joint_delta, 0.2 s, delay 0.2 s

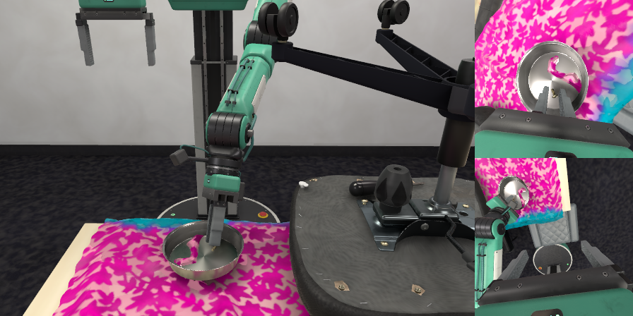R joints 75 29 -76 88 77 -96 56, 645 -133 347, 0 0 -100, 0 -100 0, 110. L joints 44 -12 -7 28 -3 -44 118, 795 50 36, 47 -13 -88, -87 -27 -42, 21. Torso joints 805. Camera 1384 100 465, -91 -1 -41, -1 100 0

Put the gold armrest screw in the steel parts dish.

R500500500501500500501500 L451503499626500422490520
